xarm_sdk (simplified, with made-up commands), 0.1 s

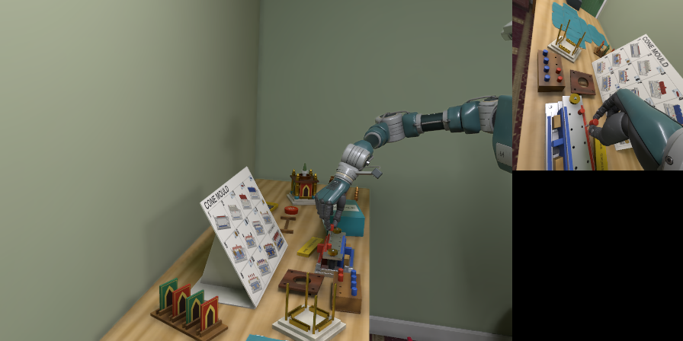R 595 -27 130, 0 0 -100, 81 59 0, 3, tips 15 33 124, 16 58 125, 7 45 65, -10 42 58, -22 41 53. Base. Camera 877 1297 617, -4 -97 -24, -100 3 3
arm.set_servo_cartesian([594.8, -27.4, 129.5, 180.0, 0.0, 126.1])
arm.set_gripper_position(27)
arm.move_thumb(15.1, 33.3, 124.2)
arm.move_index(15.8, 58.0, 125.3)
arm.move_middle(6.5, 44.8, 64.7)
arm.move_ring(-9.8, 41.5, 57.9)
arm.move_little(-21.7, 41.0, 52.6)
base.move(0.0, 0.0, 0.0)

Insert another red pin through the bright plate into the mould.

arm.set_servo_cartesian([591.3, -24.6, 123.0, 179.9, 0.0, 126.1])
arm.set_gripper_position(0)
arm.move_thumb(15.9, 39.7, 122.6)
arm.move_index(17.6, 50.7, 123.0)
arm.move_ring(-9.8, 41.7, 57.7)
arm.move_little(-21.4, 41.0, 52.5)
